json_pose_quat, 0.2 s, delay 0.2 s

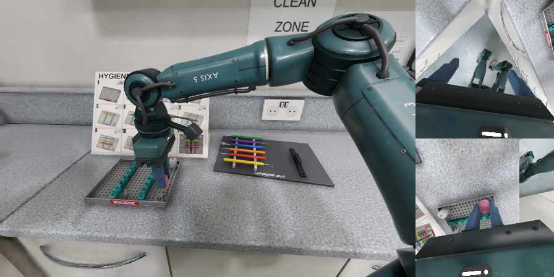R 440 -33 949, -1 -1 -100, -92 40 1, 21. L 299 246 1045, 1 0 -100, 30 -96 0, 110. Base. Head -19 28. Camera 115 -30 1218, 83 -29 -47, -33 -94 0
{"right": {"position": [0.440, -0.033, 0.949], "rotation": [0.005, 0.549, -0.836, 0.000], "gripper": 0.021}, "left": {"position": [0.299, 0.246, 1.045], "rotation": [0.000, -0.989, -0.150, -0.003], "gripper": 0.110}, "base": [0.000, 0.000, 0.000], "head": [-0.338, 0.486]}

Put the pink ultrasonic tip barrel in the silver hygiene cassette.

{"right": {"position": [0.437, -0.020, 0.942], "rotation": [0.000, 0.552, -0.834, -0.002], "gripper": 0.000}}
